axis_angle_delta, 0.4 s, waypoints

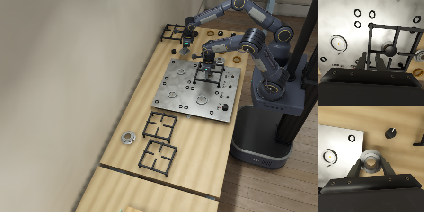R 670 -77 922, 21 5 -98, 26 -97 0, 56. L 449 150 955, 3 0 -100, 3 -100 0, 26. Base. Camera 201 1274 2180, 30 -53 -80, -93 -35 -12

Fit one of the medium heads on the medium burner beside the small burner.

right position: -1.7 13.1 0.7; rotation: -0.01 -0.01 1.00 23.1; gripper: 4.2
left position: 5.9 14.4 0.5; rotation: 0.07 -1.00 0.06 3.7
base: 0.0 0.0 0.0
